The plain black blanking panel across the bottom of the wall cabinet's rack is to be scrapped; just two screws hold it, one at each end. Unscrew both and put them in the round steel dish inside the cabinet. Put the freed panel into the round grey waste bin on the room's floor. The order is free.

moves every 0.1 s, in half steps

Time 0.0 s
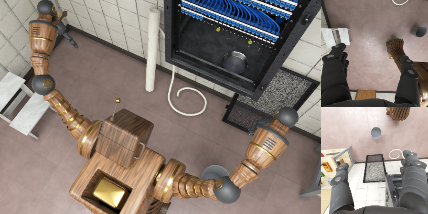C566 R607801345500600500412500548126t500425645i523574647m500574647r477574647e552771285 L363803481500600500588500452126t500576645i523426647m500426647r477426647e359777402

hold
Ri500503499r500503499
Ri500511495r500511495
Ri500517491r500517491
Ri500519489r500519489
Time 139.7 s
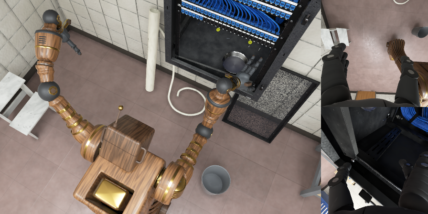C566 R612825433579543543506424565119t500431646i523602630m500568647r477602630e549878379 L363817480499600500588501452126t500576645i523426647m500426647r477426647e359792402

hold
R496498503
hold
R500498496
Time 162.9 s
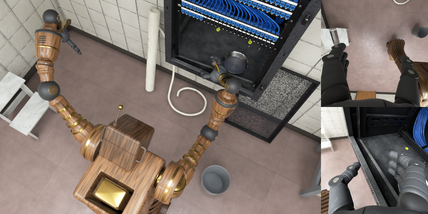C566 R554830454461548579579473556069t500456645i523542646m500543646r477543646e556877375 L363818481500600500588500452126t500576645i523426647m500426647r477426647e359792402

R500500500e501500498 L501492498e500494500
Re499500497 L501488498e498488499
Re500500496 L498484499e498484499
Re500500496 L498482499e498480499
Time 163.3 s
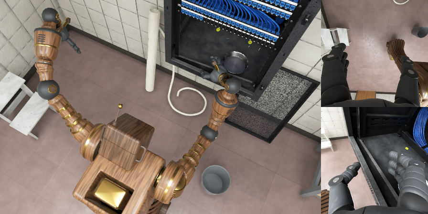C566 R554830455461548579579473556069t500456645i523542646m500543646r477543646e555877374 L363815481500600500588500452126t500576645i523426647m500426647r477426647e359790402

Re498498495 L501478498e498478499
Re499498493 L501474498e500474500
Re497498492 L500470500e500470500
Re498498490 L500466500e500466500
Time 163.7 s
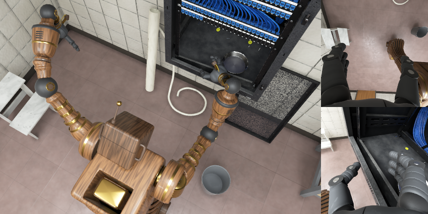C566 R554830455461548579579473555069t500456645i523542646m500543646r477543646e555876373 L363809481500600500588500452126t500576645i523426647m500426647r477426647e359784402

Re498496490 L498464499e498464499
Re496496489 L499462497e498462499
Re497494487 L499460497e500460500
R500502500e495494487 L500458500e502460501
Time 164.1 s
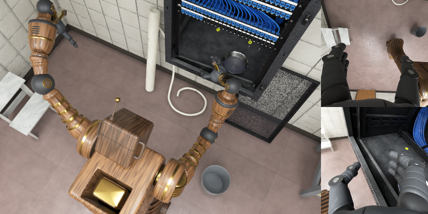C566 R554830455461548579579473556069t500456645i523542646m500543646r477543646e554875370 L363800481500600500588500452126t500576645i523426647m500426647r477426647e359776402

Re495494487 L500456500e502460501
Re495492487 L500456500e502460501
Re495490487 L501456498e502460501
Re495490487 L501456498e502460501
